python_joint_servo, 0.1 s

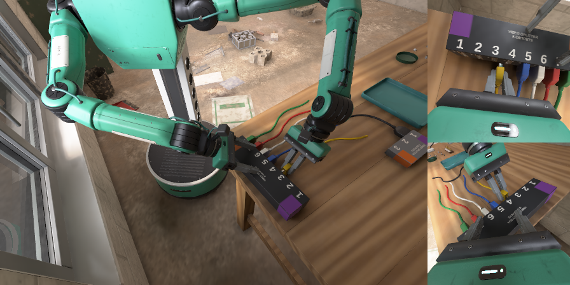R joints 76 -18 -97 63 -73 26 -33, 485 427 60, -9 86 -51, 99 11 0, 74. L joints -4 99 -22 102 122 -43 -56, 492 536 26, 33 -37 -87, -75 -67 0, 14. Torso joints 607. Camera 852 408 603, -60 -15 -78, -13 99 -9
right.servo_j([1.321, -0.307, -1.687, 1.095, -1.269, 0.455, -0.581])
right.gripper.move(0.074)
left.servo_j([-0.068, 1.730, -0.378, 1.774, 2.130, -0.742, -0.984])
left.gripper.move(0.014)
torso.move(0.607)

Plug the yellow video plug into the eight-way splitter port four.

right.servo_j([1.314, -0.329, -1.710, 1.058, -1.272, 0.479, -0.582])
left.servo_j([-0.044, 1.772, -0.442, 1.820, 2.170, -0.691, -0.994])
left.gripper.move(0.000)
torso.move(0.606)
